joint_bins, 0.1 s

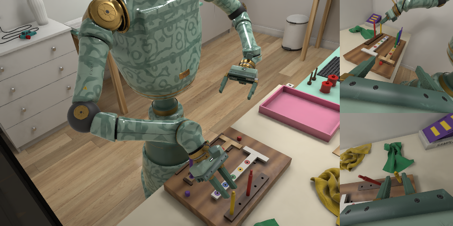R joints 40 47 -65 98 29 -58 -102, 545 -254 917, 72 5 -70, 6 -100 0, 30. L joints 0 57 -39 116 120 -35 106, 302 129 945, 22 -89 -39, -97 -24 0, 110. Torso joints 435. Base. Camera 799 -661 1588, -59 51 -62, 70 71 -9

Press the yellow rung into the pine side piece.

130 122 126 116 126 136 124 69 128 128 128 128 128 128 128 255 128 128 128 128
